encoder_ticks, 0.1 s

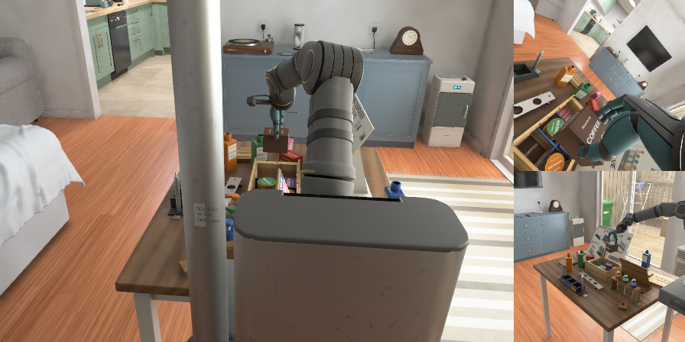R joints 8 30 25 85 -38 30 35, 624 97 263, 8 -1 -100, 100 2 8, 47, tips 13 7 105, 18 67 105, 3 67 105. Torso joints 576. Base. Camera -500 57 692, 89 8 -44, 9 -100 1
2138,2388,2330,3016,1619,2392,2447,47,13,7,105,18,67,105,3,67,105,576,0,0,2048

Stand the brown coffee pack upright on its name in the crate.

2059,2474,2285,2978,1580,2397,2519,32,13,15,104,17,62,105,3,63,105,576,0,0,2048
